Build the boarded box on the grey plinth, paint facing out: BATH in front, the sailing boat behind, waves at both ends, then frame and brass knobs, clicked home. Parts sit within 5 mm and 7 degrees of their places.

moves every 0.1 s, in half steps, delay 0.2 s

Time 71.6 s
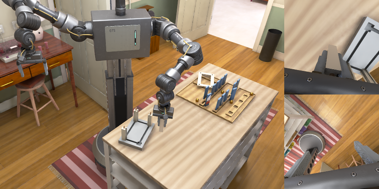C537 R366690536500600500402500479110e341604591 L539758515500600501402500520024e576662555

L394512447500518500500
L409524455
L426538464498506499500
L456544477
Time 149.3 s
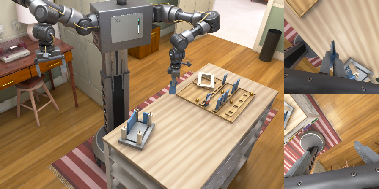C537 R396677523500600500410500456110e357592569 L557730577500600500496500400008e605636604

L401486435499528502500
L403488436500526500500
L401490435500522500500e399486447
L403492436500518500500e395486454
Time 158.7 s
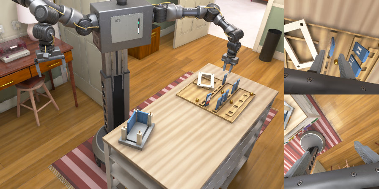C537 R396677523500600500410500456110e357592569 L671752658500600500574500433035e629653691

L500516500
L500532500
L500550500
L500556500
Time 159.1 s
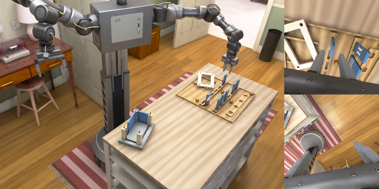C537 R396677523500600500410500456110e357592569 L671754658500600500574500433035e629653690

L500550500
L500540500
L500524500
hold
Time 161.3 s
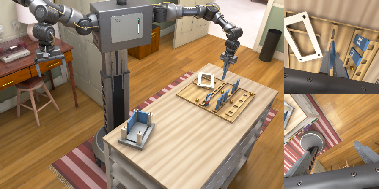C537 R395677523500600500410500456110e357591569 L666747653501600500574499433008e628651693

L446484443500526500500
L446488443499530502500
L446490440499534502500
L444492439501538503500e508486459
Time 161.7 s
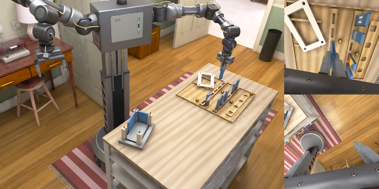C537 R396677523500600500410500456110e357591569 L654740639501600500564499423008e629649690

L444496439502538501500e507486452
L446496440500538500500e506488454
L446496440500538500500e505492451
L446496440500538500500e504492445
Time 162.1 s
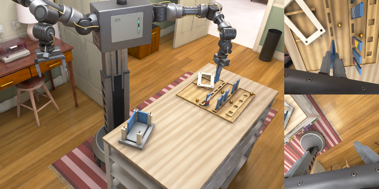C537 R396677523500600500410500456110e357591569 L643738627500600500543500409008e631647682

L446498440500538500500e502490440
L446496440499538502500
L446496440499538502500
L444496439500538500500
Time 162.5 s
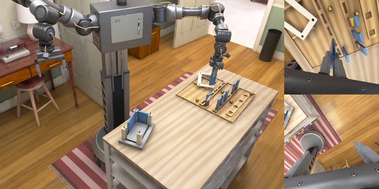C537 R396677523500600500410500456110e357592570 L634737617501600500520500402008e631645671

L446498440500538500500
L446496440500538500500
L446498440499538502500
L444496439499538502500
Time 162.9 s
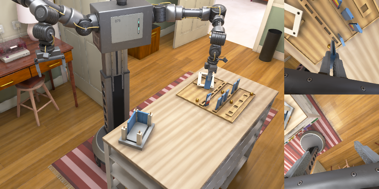C537 R396677523500600500410500456110e357592570 L621736603500600500490500400008e631644658

L444496439500538500500e482486427
L446496440500538500500e479484428
L446496440500538500500
L446496440500538500500
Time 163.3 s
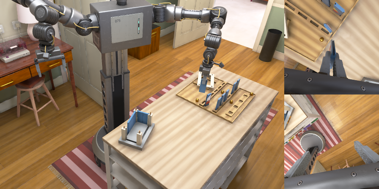C537 R396677523500600500410500456110e357592570 L610735591500600500464500407008e628643644

L446498440500538500500
L446496440497538501500
L445496442497538501500
L445496442500538500500
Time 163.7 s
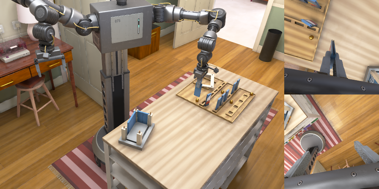C537 R395677523500600500410500456110e357592570 L599734579500600500441500419008e622641629

L446498440500538500500
L446496438500538500500e455486436
L446496440500538500500e448484435
L446496440498538499500
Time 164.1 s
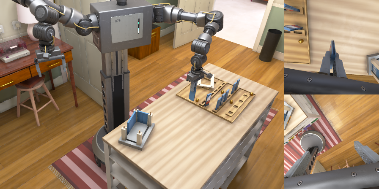C537 R396677523500600500410500456110e357592570 L588733567500600500422500438008e615640616

L445498442498538499500
L446496440500538500500
L446496440500538500500
L446496440500536500500
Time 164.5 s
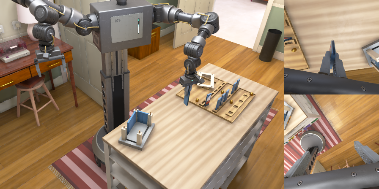C537 R395677523500600500410500456110e357592569 L577732555500600500408500461008e605638604

L446496440500536500500
L446496440498536499500
L446496440497534501500
L446496440499530502500
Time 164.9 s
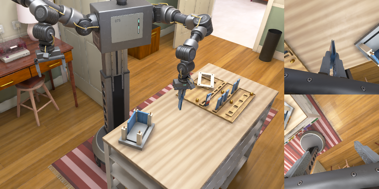C537 R396677523500600500410500456110e357592569 L566730543500600500401500486008e592638593

L446496440500526500500
L446498440498520499500
L446498443498514499500
L455498452
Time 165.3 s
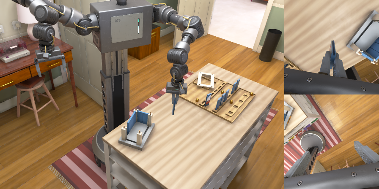C537 R396677523500600500410500456110e357592569 L556729532499600500400499506008e576638584

L467498465
L483500480500502500500
L495500493
L503502499500500500500
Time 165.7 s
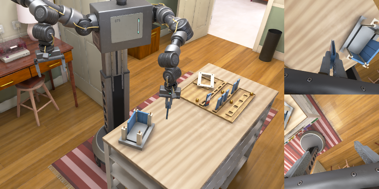C537 R395677522500600500410500456110e357592569 L546728521500600500401500514008e561640578

L502502501
hold
B500500495
B500500482
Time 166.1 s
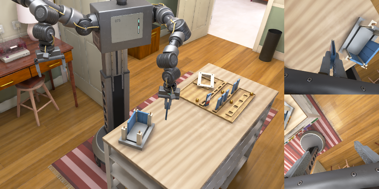C537 R396677523500600500410500456110e357592569 L545728520500600500401500515008e559640577

R497502501 B500500464
L496500500 B500500449
R492502503 L491500500 B500500442
B500500443
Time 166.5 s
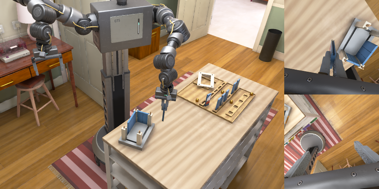C537 R389677527500600500408500460110e353592576 L538729516499600500402499520008e555640573

R498502504 B500500452
B500500468
R509500500 L509502500 B500500487
R511500497 L512502499
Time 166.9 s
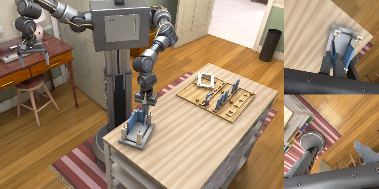C537 R367677543500600500403500476110e341592597 L512728507500600500407500536008e539640560

R509500496
hold
hold
hold
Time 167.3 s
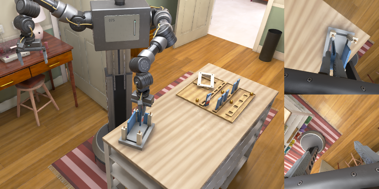C537 R366677545500600500402500479110e339592600 L510728506500600500407500538008e537640558

hold
hold
hold
hold
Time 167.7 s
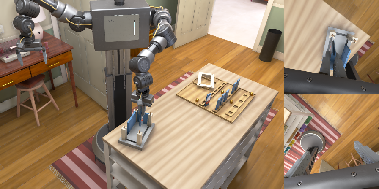C537 R365677545500600500402500478110e340592599 L509728506500600500408500538008e537640558

hold
L499510502
L500518504
L503522504
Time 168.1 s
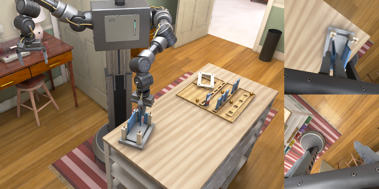C537 R366677545500600500402500478110e340592599 L510728506500600500407500538008e537640558

L504520502
L503518499
L500518500
L497518501
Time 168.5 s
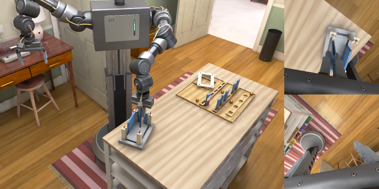C537 R366677545500600500402500478110e340592599 L510732506500600500408500538008e538642558

L499518502
L500518500
L503516499
hold
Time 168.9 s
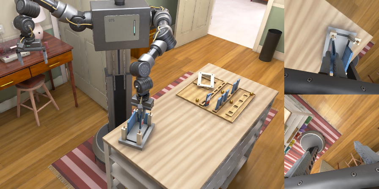C537 R365677545500600500402500478110e340592599 L510735506500600500408500538008e537644558

hold
hold
L499502502
hold
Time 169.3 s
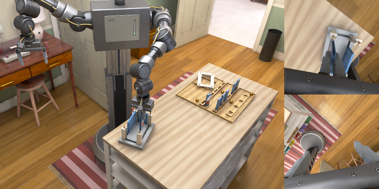C537 R366677545500600500402500478110e340592599 L510737506500600500408500538008e537646558

L500504500
L503508499
L503512499
L500512500
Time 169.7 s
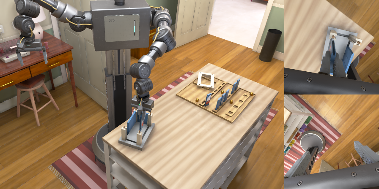C537 R365677545500600500402500478110e340592599 L510737506500600500407500538008e537646558

L499514502
L500516500
L500516500
hold
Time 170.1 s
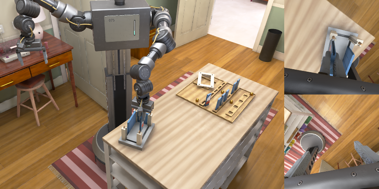C537 R366677545500600500402500478110e340592599 L510739506500600500408500538008e537647558

hold
hold
L500520500501500498500
L500542500
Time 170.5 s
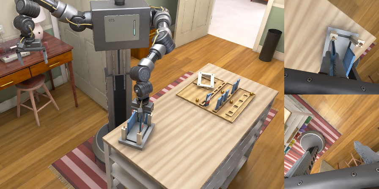C537 R366677545500600500402500478110e340592599 L510741506500600500408500538008e536649558

L498566499
L499572497
L501564498
L500548500
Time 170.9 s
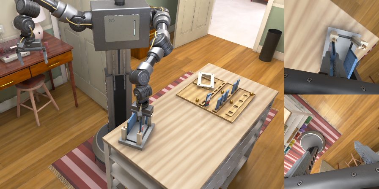C537 R366677545500600500402500478110e340592599 L510748506500600501407500538008e533654558

L500538500
L500536500
L500534500
L500532500
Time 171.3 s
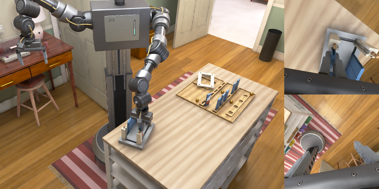C537 R366677545500600500402500478110e340592599 L510758506500600501407500538008e529663559

L499524497
L499516497
L498508499
hold
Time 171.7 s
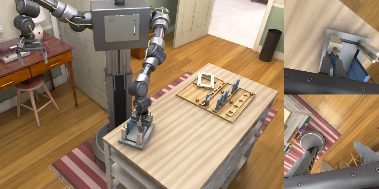C537 R365677545500600500402500478110e340592599 L510764506500600501408500538008e525669561

hold
hold
L500504500500500500527
hold
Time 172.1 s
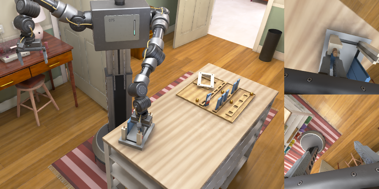C537 R366677545500600500402500478110e340592599 L510765506501600500408501538008e524669561

hold
hold
hold
hold
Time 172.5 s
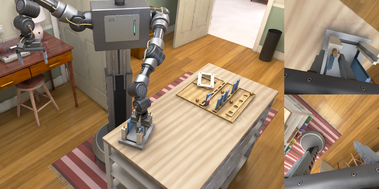C537 R365677545500600500402500478110e339592599 L510765506501600500408501538035e524669561

L500500500
L501484498
L504464502
L519440512
L534430527
L558436544
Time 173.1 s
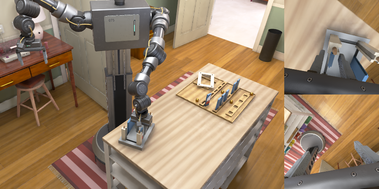C537 R365677545500600500402500478110e340592599 L510763505501600500408501538035e527666560

L578454559502504501500
L588474569502508501500
L592490570502512501500
L591500572502514501500
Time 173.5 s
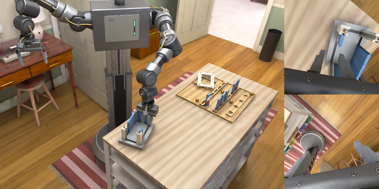C537 R365677545500600500402500478110e339592599 L518750512501600500408501538035e550652559

L591506572502516501500
L591506572502516501500
L594506571500516500500e592480548
L594508571500516500500
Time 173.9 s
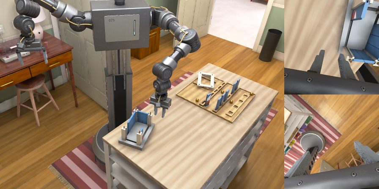C537 R366677545500600500402500478110e339592599 L536748525501600500411501546035e574647565

L593508573502516501500
L590508570502514501500
L590506570500514500500e590506574
Re502498501 L592508570500516500500e585512580
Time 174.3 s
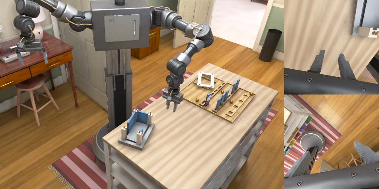C537 R366677545500600500402500478110e339592599 L557749542500600500418500557035e593645576

L592508570500516500500e578506584
L589510571500516500500e574514591
L590504570500514500500e566510593
L593508573503516499500e561510595
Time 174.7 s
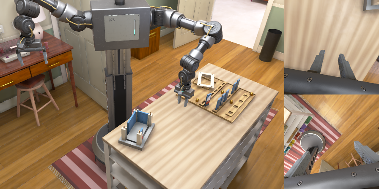C537 R366677545500600500402500478110e339592599 L575750556500600500424500565035e610646591

L592506570500516500500
L590508570500516500500e550514603
L592508570500514500500
L592506570500514500500
